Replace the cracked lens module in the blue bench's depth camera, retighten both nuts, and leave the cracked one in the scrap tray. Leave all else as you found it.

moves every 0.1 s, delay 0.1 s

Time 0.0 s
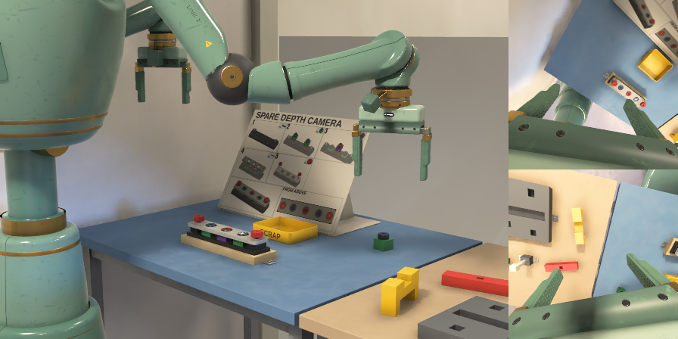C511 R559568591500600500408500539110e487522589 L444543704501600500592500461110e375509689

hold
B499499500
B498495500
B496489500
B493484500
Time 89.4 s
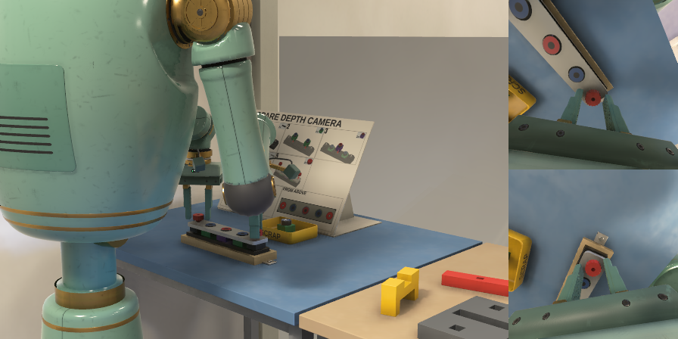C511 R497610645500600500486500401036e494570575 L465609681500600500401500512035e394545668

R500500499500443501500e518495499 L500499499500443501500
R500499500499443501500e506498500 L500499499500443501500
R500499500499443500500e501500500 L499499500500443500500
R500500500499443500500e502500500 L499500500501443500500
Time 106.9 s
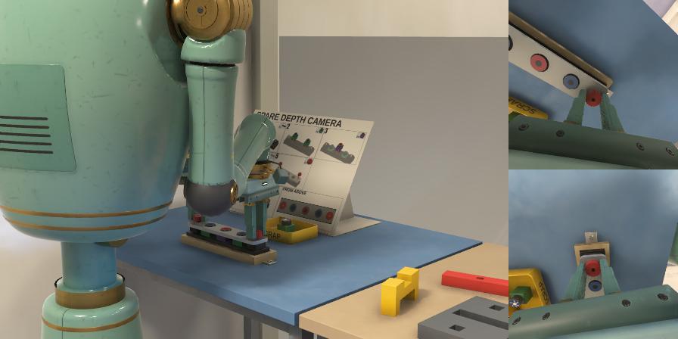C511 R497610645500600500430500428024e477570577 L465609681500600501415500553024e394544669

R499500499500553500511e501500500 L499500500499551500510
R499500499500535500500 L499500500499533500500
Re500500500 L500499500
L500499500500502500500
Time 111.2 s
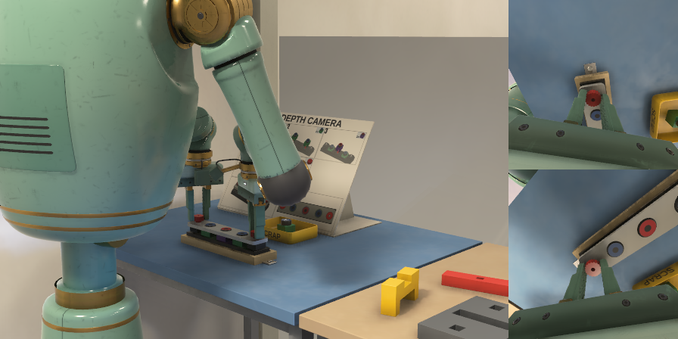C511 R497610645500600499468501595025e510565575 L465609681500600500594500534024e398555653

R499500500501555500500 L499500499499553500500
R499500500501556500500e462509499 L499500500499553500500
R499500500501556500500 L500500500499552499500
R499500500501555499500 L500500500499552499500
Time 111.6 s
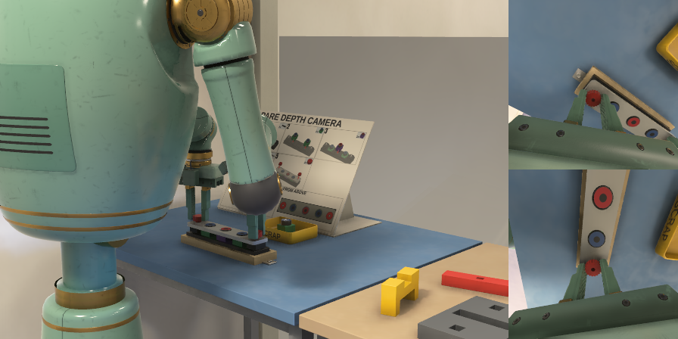C511 R497610645500600499552501585025e497569574 L465609681500600500588500452024e396553658

R499500500501555499500 L499500500500552499500
R499500500501556499500 L499500500500552500500
R499500500501556499500e469500505 L499500500499552500500
R499500500501556499500e485499502 L499500500499553500500
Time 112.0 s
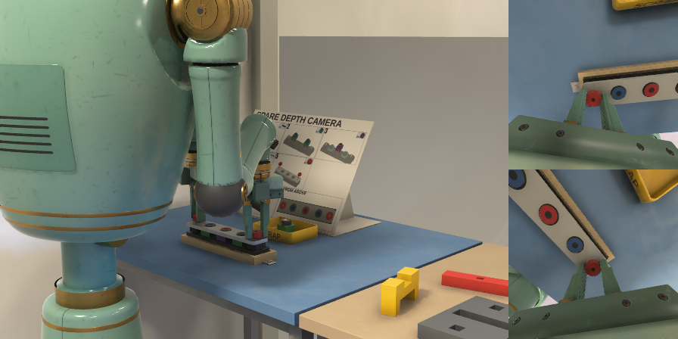C511 R497610645500600499597500523025e482571576 L465609681500600500531500405024e395550661

R499500500501556499500e494500500 L499500500499553500500
R499500500501555499500e499500499 L499500500499552500500
R499500500501555499500e500500499 L499500500499552500500
R500500500500555499500e499500499 L499500500499553500500
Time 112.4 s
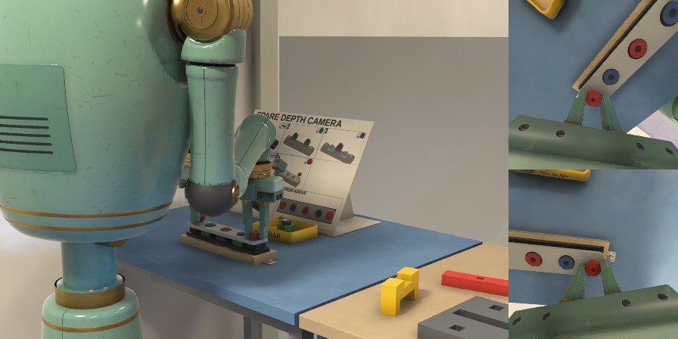C511 R497610645499600500584500446025e478570577 L465610681500600501458500409024e394548664

R500500499500555499500e499500500 L499500500499553500500
R500500499500555499500e499500500 L499500500499552500500
R500500499500555499500e501500500 L499500501499552500500
R500500499500555499500e501500500 L499500501499552500500
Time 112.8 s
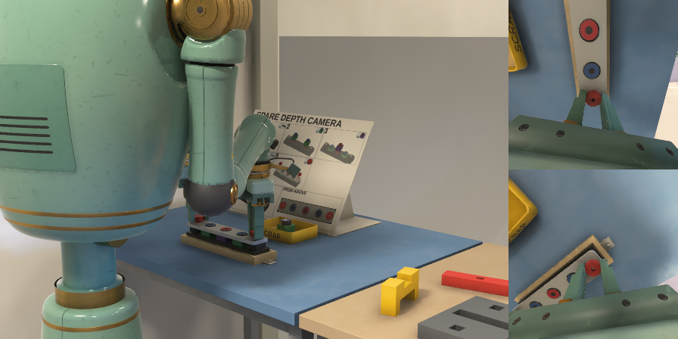C511 R497610645500600500521500402025e477570577 L465610681500600500407500463024e394546667

R500500499500555500500e502500500 L499500501500552500500
R500500499500555500500e502500500 L499500501500553500500
R500500499500556500500e501500500 L499500501500553500500
R500500498500556500500e500500500 L499500500500553500500
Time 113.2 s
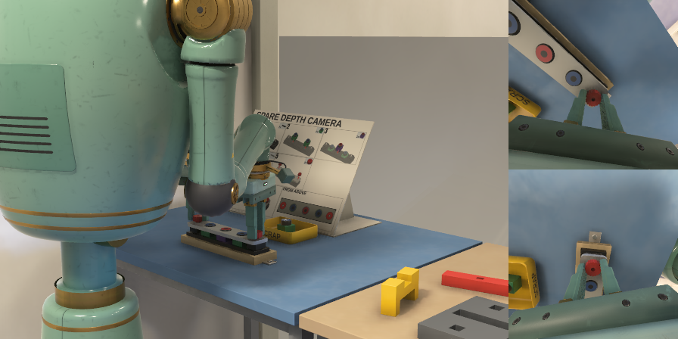C511 R497611646500600500446500416024e478570577 L465610681500600500407500537024e394544668

R500500498500554500500e498500500 L499500500500551500500
R499500498500546500500e500500500 L499500500500544500500
R499500499500536500500e502500499 L498500500500533500500
R499500499500520500500 L498500500500519500500
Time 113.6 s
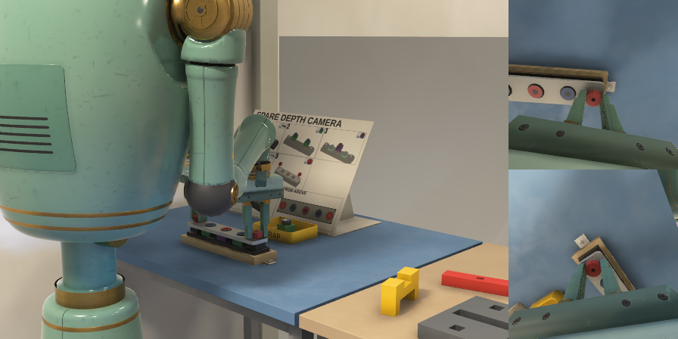C511 R497610645500600500405500470025e477570577 L465610681500600500448500586024e394543670

L499500500500508500500
L499500500500503500500
hold
R499500500500502500500e502500500
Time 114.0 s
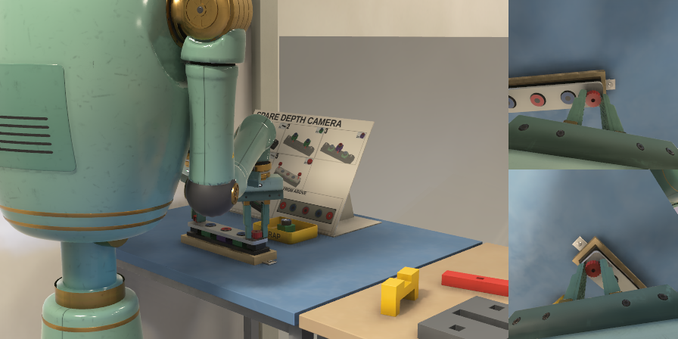C511 R497611645500600500402500481024e478570577 L465610681500600500458500591024e394543670

R499500500500512500500e500500501
R499500500500523500500e499500501
R499500499500529500500e500500500
R499500499500528500500e497500500
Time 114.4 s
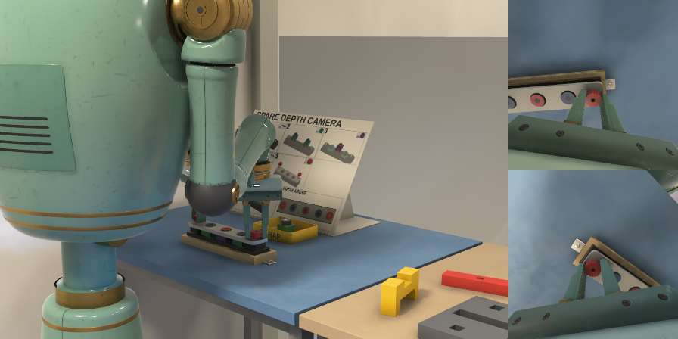C511 R497611645500600500400500496025e478570577 L465610681500600500458500591024e394543670

R499500499500519500500
R499500500
hold
hold
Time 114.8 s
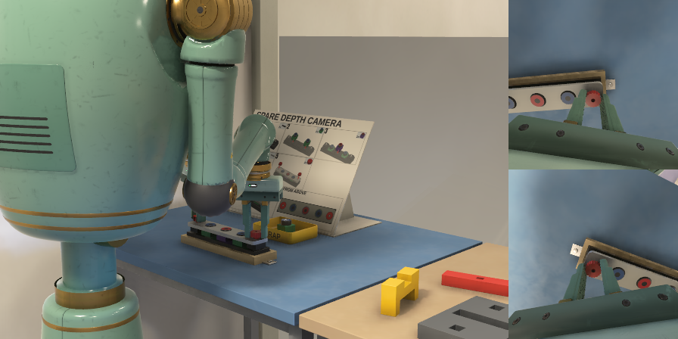C511 R497611645500600500403500523025e477570577 L465610681500600500458500591024e394543670

R499500500500500500519 L499500500500501500519
hold
hold
hold
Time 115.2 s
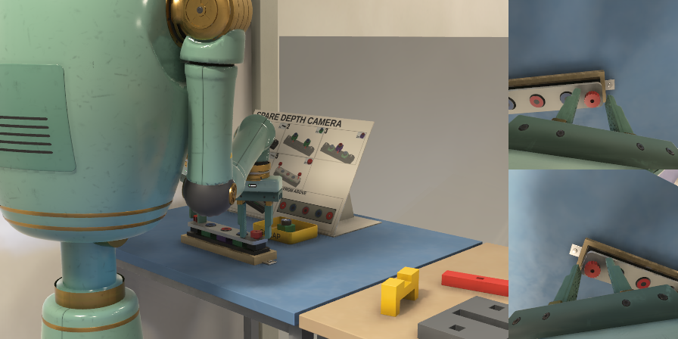C511 R496611645500600500403500523044e477570577 L464610681500600500459500591043e394543670

R501493500 L501493500
R501482500 L500482500
R501471500e528500501 L500472500
R501465501501500500500e548497502 L500466501
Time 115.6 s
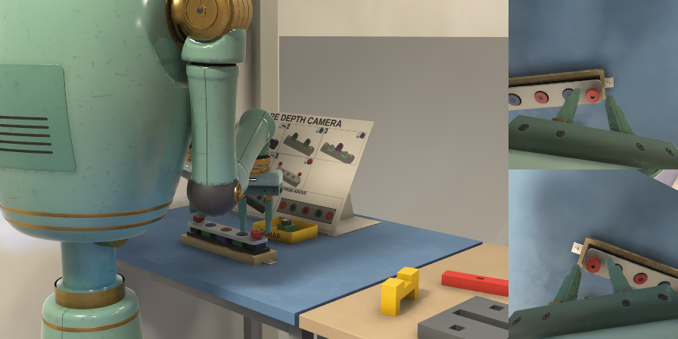C511 R497606645500600500403500523044e479570577 L464605681500600500459500591043e393542671

R502464500e574490502 L499466502
R505471496e574484501 L497472504
R507481493499501501500e555484500 L496481505
R504490496e526490500 L497490503
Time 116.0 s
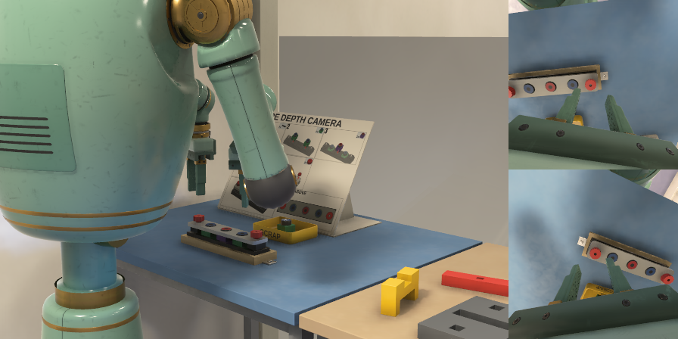C511 R498593644501600501403501523044e504567578 L464593682500600500459500591043e391537676

Re509496500
hold
hold
hold
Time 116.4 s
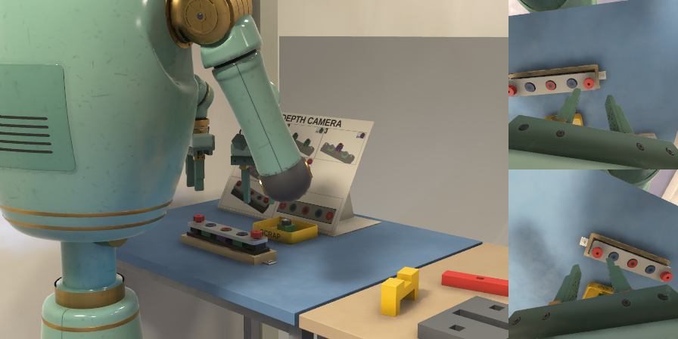C511 R499592644500600500403500523044e510564578 L463591683500600500459500591043e391536677

hold
hold
hold
hold
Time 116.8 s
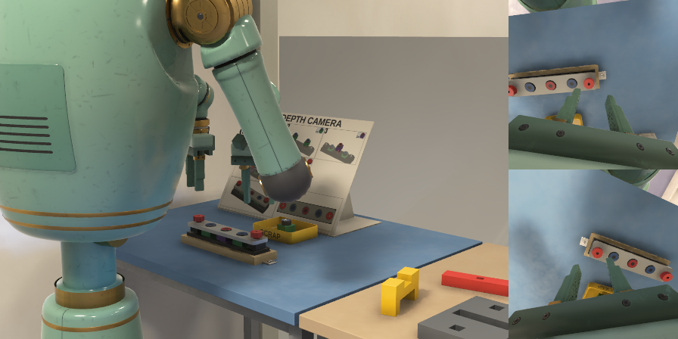C511 R499592644500600500403500523044e510564578 L463591683500600500459500591043e391536677

hold
hold
hold
hold
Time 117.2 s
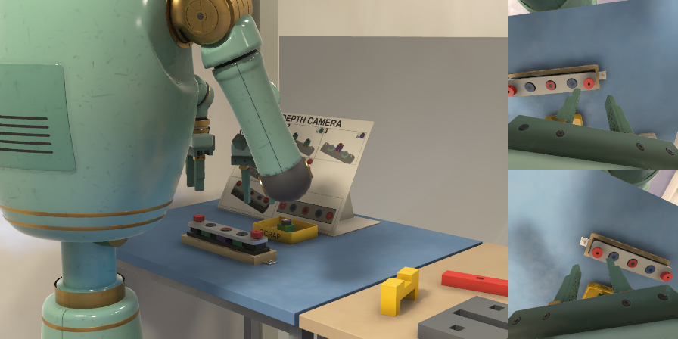C511 R499592644500600500403500523044e510564578 L463591683500600500459500591043e391536677

done
